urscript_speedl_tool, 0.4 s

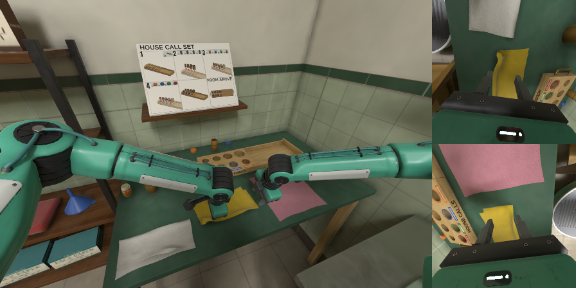R 170 526 448, -12 94 31, 27 33 -90, 50. L -13 526 385, -12 95 30, -27 -32 91, 50. Base. Head -15 32. Camera 1428, 0 53 85, 100 0 0

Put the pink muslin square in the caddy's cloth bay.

speedl(in_tool([0.034, -0.066, -0.093, -0.59, 0.05, 0.00]), a=5) # right
rq_move(140) # right
speedl(in_tool([-0.034, 0.062, -0.097, 0.60, -0.03, 0.00]), a=5) # left
rq_move(139) # left
set_base([0.000, 0.000, 0.000])
set_head([0.00, 0.00])
